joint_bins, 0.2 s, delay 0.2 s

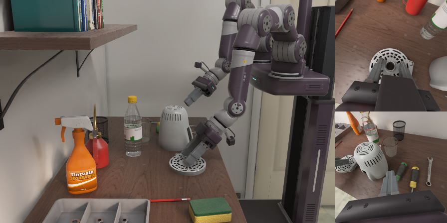R joints -50 45 10 114 28 -41 168, 442 157 904, 69 34 -63, 49 -87 7, 0. L joints 46 46 37 87 -45 -35 11, 459 473 801, 67 11 -74, 17 -98 1, 47. Torso joints 709. Camera 529 1469 1246, 0 -96 -28, -100 0 1

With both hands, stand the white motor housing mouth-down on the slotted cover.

128 128 128 128 128 128 128 0 131 111 118 151 91 128 149 129 128
